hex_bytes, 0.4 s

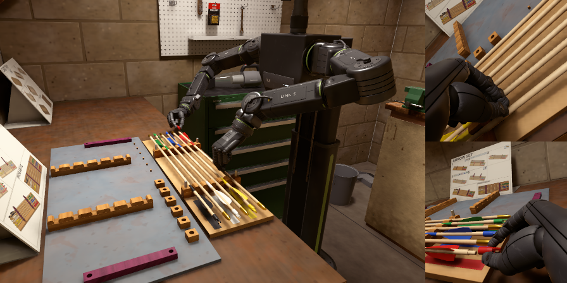R -137 396 1186, 23 49 -84, -89 -25 -39, 0, tips 13 30 104, 14 49 105, 6 37 58, -9 35 51, -18 34 46. L 34 394 808, -1 100 -1, 90 1 43, 0, tips 14 -38 105, 20 -45 105, 5 -41 104, -8 -34 51, -18 -34 46. Base. Camera 445, 0 36 93, 100 -1 0

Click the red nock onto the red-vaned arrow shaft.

7E1803859800800800FFF800800800800800800800800800800800800800800800800800800800800800FE1800800800800800800800800800800800800800800800800800800
